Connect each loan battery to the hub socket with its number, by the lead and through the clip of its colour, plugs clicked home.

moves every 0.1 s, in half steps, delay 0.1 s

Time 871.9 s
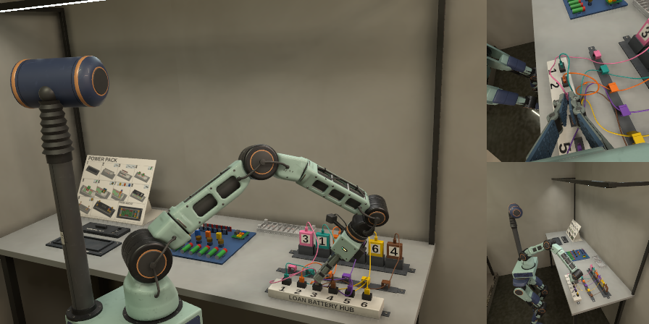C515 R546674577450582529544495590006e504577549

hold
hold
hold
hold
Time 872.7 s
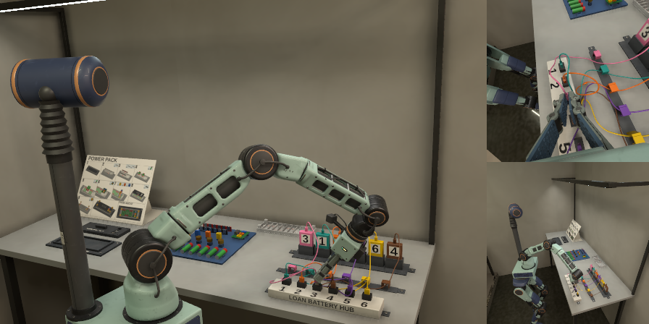C515 R546674577450582529544495590006e504577549

hold
hold
hold
hold
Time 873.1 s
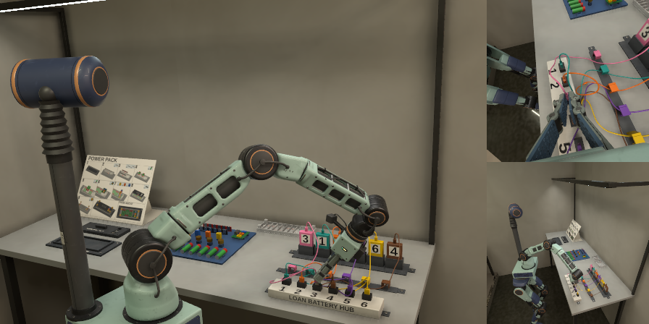C515 R546674577450582529544495590006e504577549

hold
hold
hold
hold
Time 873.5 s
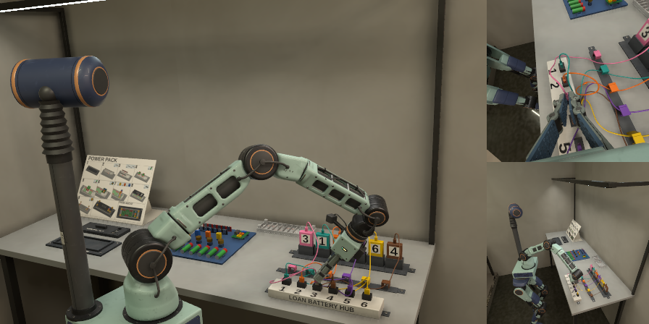C515 R546674577450582529544495590006e504577549

hold
hold
hold
hold
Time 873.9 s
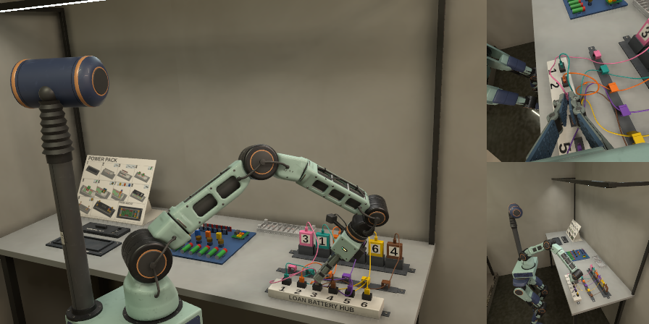C515 R546674577450582529544495590006e504577549

hold
hold
hold
hold
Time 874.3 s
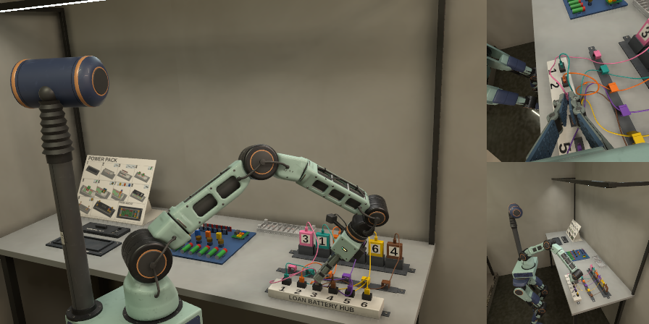C515 R546674577450582529544495590006e504577549

hold
hold
hold
hold
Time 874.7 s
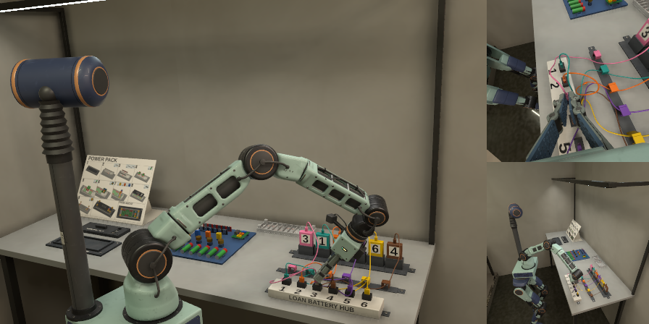C515 R546674577450582529544495590006e504577549

hold
hold
hold
hold
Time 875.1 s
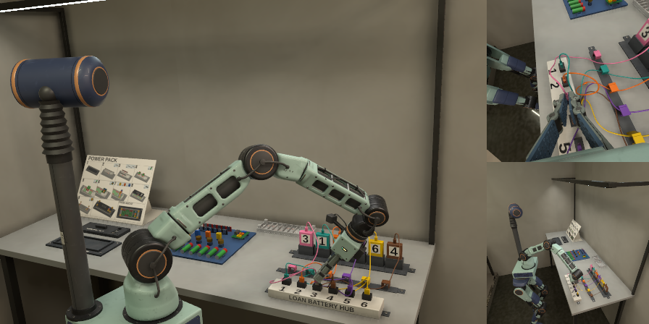C515 R546674577450582529544495590006e504577549

hold
hold
hold
hold
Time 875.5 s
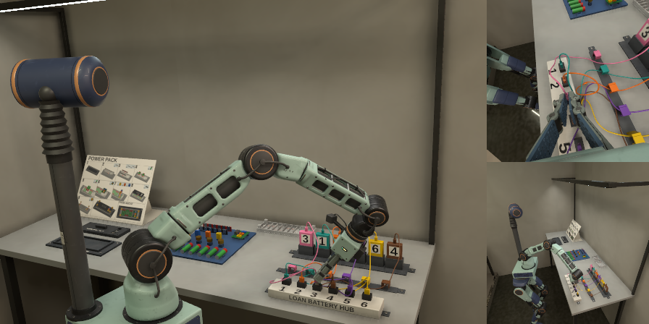C515 R546674577450582529544495590006e504577549

hold
hold
hold
hold
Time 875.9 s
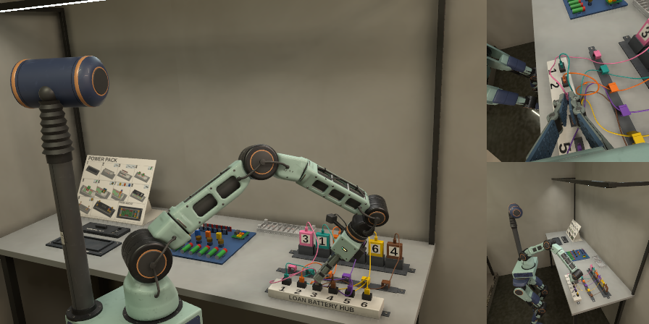C515 R546674577450582529544495590006e504577549

hold
hold
hold
hold
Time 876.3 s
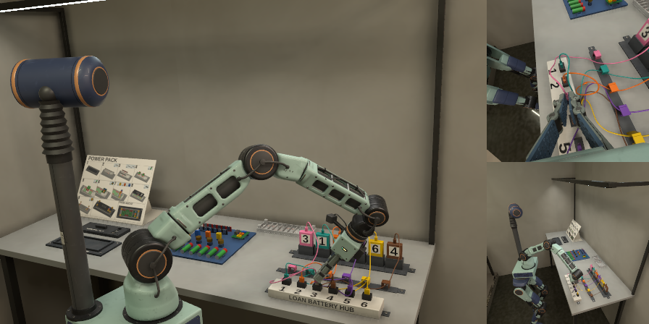C515 R546674577450582529544495590006e504577549

hold
hold
hold
hold
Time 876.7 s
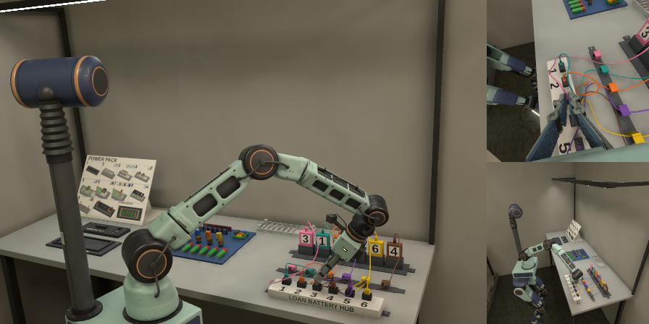C515 R546674577450582529544495590006e504577549

hold
hold
hold
hold
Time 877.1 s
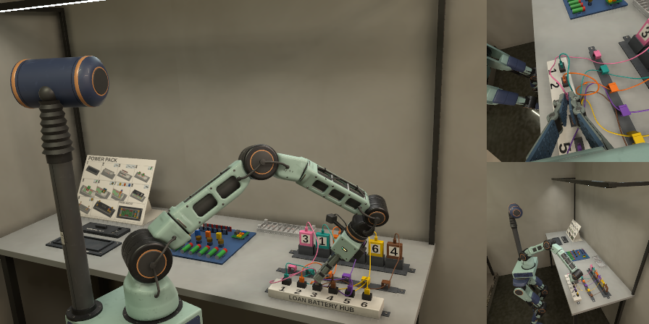C515 R546674577450582529544495590006e504577549

hold
hold
hold
hold
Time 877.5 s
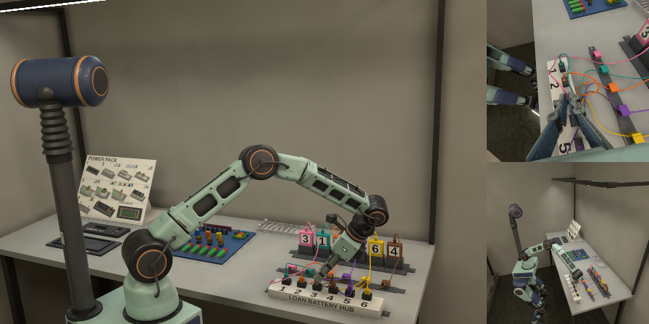C515 R546674577450582529544495590006e504577549

hold
hold
hold
hold
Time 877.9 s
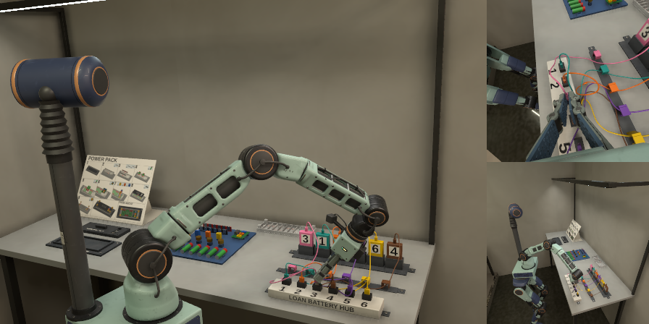C515 R546674577450582529544495590006e504577549

hold
hold
hold
hold
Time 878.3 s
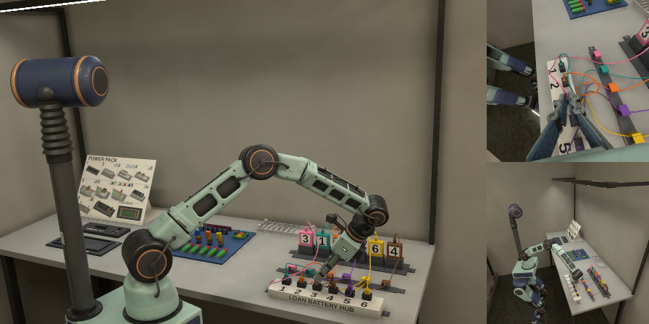C515 R546674577450582529544495590006e504577549

hold
hold
hold
R500506500495500503500
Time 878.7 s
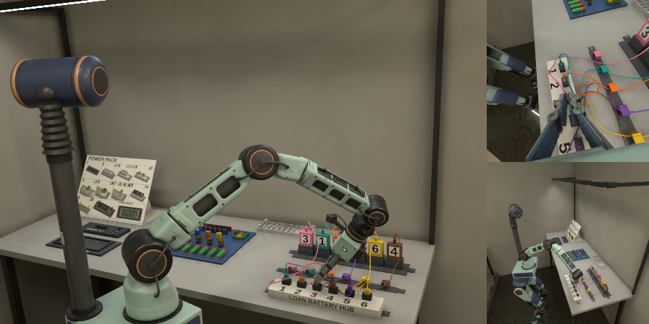C515 R546674577450582529544495590006e504577549

R502510501488500505500
R502512501
R500514500
R500514497
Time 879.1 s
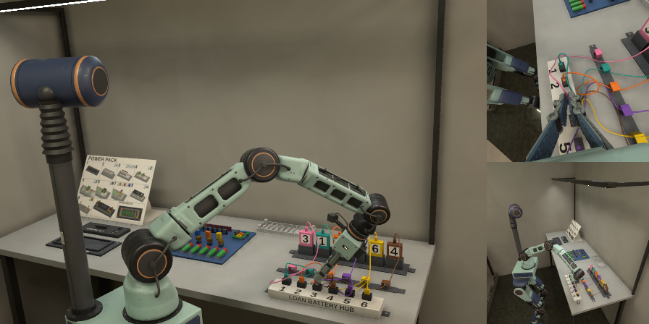C515 R546675578448582525543500590006e505580550

hold
hold
hold
hold
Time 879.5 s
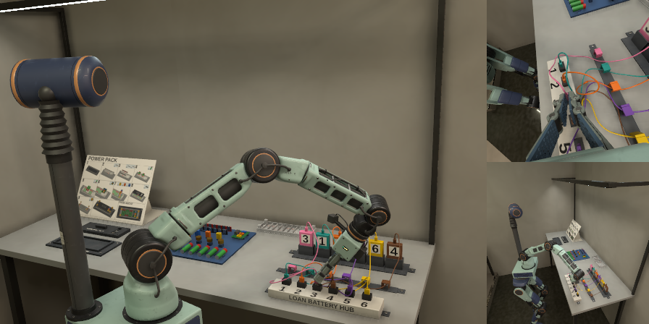C515 R546675578448581525544500590006e505580550

hold
hold
hold
hold
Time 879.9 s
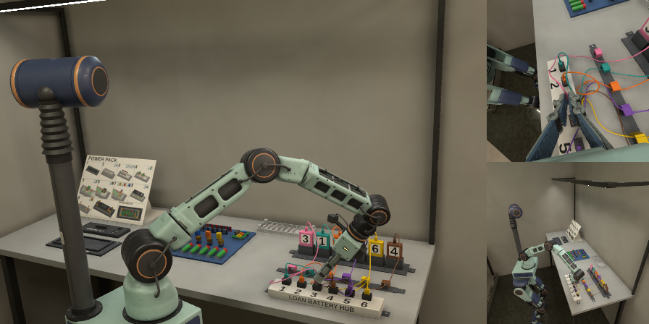C515 R546675578448581525544500590006e505580550

hold
hold
hold
hold
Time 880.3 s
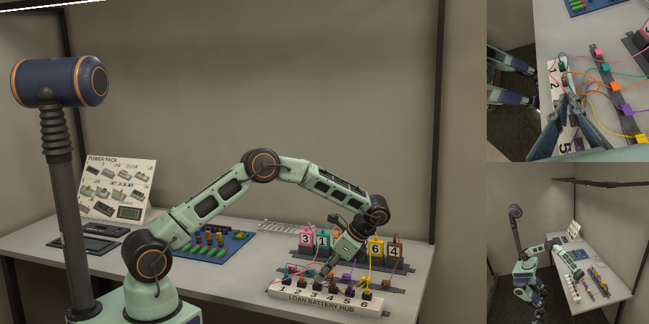C515 R546675578448581525544500590006e505580550

R500514500
R500520500
R500524500
R500526500
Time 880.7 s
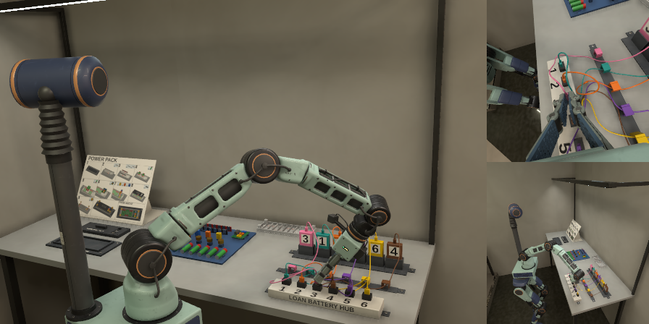C515 R546675578448581525543500590006e505581550

R498530499
R498534499
hold
hold
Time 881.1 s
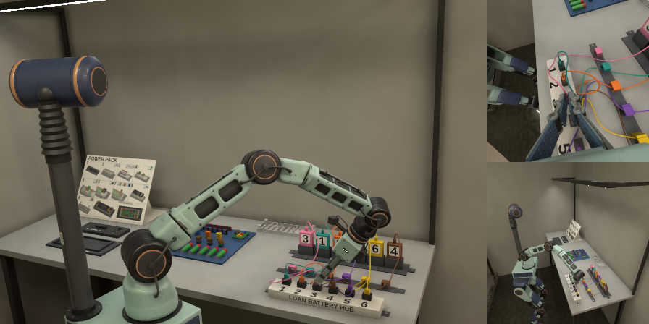C515 R546677578447581526543499590006e506582550

R499520502
R499514502
R499508502
R500504500
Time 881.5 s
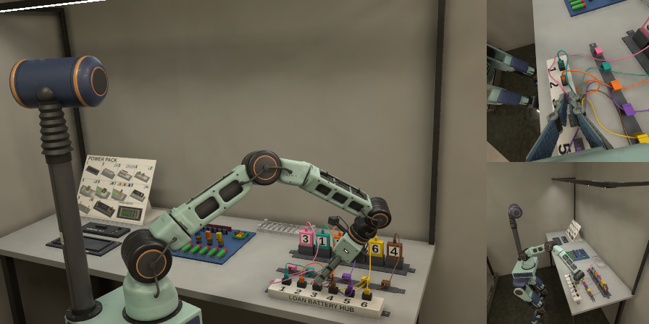C515 R546677578447581525543500590006e505581550

hold
hold
hold
hold
